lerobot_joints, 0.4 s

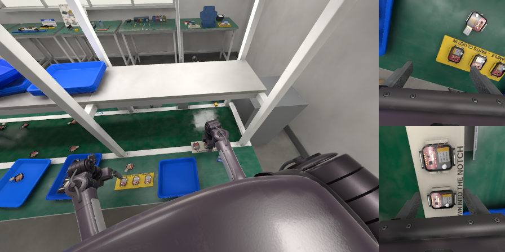R joints -2 0 9 91 -9 -89 105, 437 -273 86, -1 0 -100, -97 25 1, 80. L joints -3 -1 18 96 -10 -92 -8, 420 322 107, 0 0 -100, 0 -100 0, 110. Torso joints 874. Base. Camera 123 -26 825, 55 -21 -81, -35 -94 0
{"right_j1.pos": -2.1, "right_j2.pos": 0.0, "right_j3.pos": 9.1, "right_j4.pos": 90.9, "right_j5.pos": -9.4, "right_j6.pos": -88.9, "right_j7.pos": 105.1, "right_grip.pos": 72, "left_j1.pos": -3.4, "left_j2.pos": -1.4, "left_j3.pos": 18.0, "left_j4.pos": 95.7, "left_j5.pos": -10.4, "left_j6.pos": -92.0, "left_j7.pos": -7.6, "left_grip.pos": 100, "t1.pos": 874.0, "forward.pos": 0.0, "left.pos": 0.0, "turn_left.pos": 0.0}

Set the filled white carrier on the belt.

{"right_j1.pos": 5.4, "right_j2.pos": 1.8, "right_j3.pos": 8.6, "right_j4.pos": 79.1, "right_j5.pos": -8.4, "right_j6.pos": -84.9, "right_j7.pos": 104.4, "right_grip.pos": 68, "left_j1.pos": -3.2, "left_j2.pos": -1.4, "left_j3.pos": 17.9, "left_j4.pos": 95.5, "left_j5.pos": -10.4, "left_j6.pos": -92.0, "left_j7.pos": -7.6, "left_grip.pos": 100, "t1.pos": 874.1, "forward.pos": -0.3, "left.pos": 0.1, "turn_left.pos": 0.0}
